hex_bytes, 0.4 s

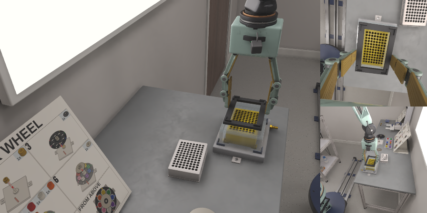R 232 482 745, 0 100 0, -93 0 38, 102. Camera 601, -3 54 84, 100 5 0

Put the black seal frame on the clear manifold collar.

8068058AA80080080078D
